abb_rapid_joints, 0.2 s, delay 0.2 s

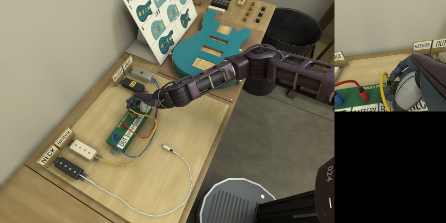R joints 65 36 -81 84 23 -42 120, 656 -80 55, 36 61 -70, 86 -51 0, 2, tips 15 29 90, 16 49 92, 6 38 53, -8 36 47, -18 35 43. Torso joints 711. Base. Camera 414 196 656, 18 -48 -86, -93 -38 1
MoveAbsJ [64.6,35.5,-81.3,84.3,23.3,-42.2,119.5], vmax, fine, tool0;
g_MoveTo 2.0;
Set_thumb [14.7,28.9,90.3];
Set_index [15.7,48.9,91.8];
Set_middle [5.6,38.0,53.0];
Set_ring [-8.2,36.2,47.3];
Set_little [-18.2,35.0,42.9];
Set_torso [711.1];
Set_base [0.0,0.0,0.0];

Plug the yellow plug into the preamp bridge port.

MoveAbsJ [64.2,35.4,-81.3,84.0,22.9,-42.0,119.7], vmax, fine, tool0;
g_MoveTo 0.0;
Set_thumb [16.1,44.8,81.3];
Set_index [18.8,32.9,81.7];
Set_ring [-8.3,35.9,47.1];
Set_little [-17.5,34.2,43.3];
